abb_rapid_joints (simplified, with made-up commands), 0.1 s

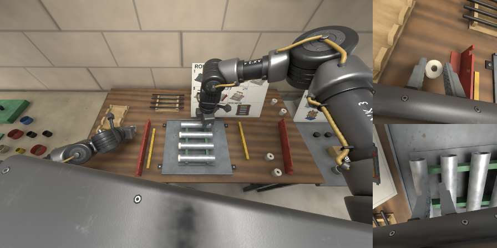R joints 96 -2 -115 91 -65 6 74, 483 -8 110, 0 0 -100, -95 -31 0, 16. L joints -7 59 -34 135 5 -69 -111, 415 363 71, 69 10 -71, 18 -98 4, 31. Torso joints 820. Base. Head 10 57. Camera 118 14 662, 53 10 -84, 18 -98 0
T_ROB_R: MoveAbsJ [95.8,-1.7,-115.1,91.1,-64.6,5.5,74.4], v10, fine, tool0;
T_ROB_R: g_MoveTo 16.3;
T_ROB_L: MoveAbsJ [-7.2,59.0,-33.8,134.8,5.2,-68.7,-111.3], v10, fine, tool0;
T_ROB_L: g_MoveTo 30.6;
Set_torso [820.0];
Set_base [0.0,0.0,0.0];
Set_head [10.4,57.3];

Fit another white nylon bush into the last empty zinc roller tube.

T_ROB_R: MoveAbsJ [95.6,0.2,-115.5,90.5,-64.5,5.5,74.2], v150, fine, tool0;
T_ROB_L: MoveAbsJ [10.8,67.1,-48.7,136.8,-16.4,-69.6,-77.7], v800, fine, tool0;
T_ROB_L: g_MoveTo 0.3;
